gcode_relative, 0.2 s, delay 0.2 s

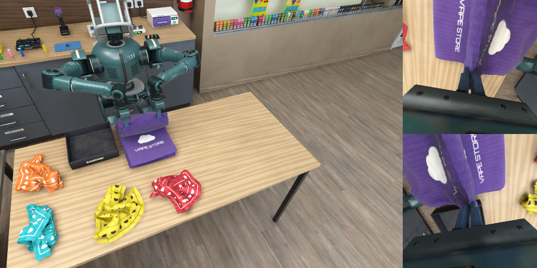R 470 -88 197, 0 -1 -100, 100 -2 0, 6. L 466 92 196, 1 0 -100, -100 2 -1, 7. Base. Camera 1458 -188 1102, -61 34 -72, 44 90 6

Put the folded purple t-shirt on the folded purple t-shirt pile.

T1 G91 G1 X19.2 Y0.7 Z-15.7 A0.0 B0.0 C0.0 S6.7
T2 G91 G1 X20.1 Y-0.6 Z-15.3 A0.0 B0.2 C0.0 S6.3
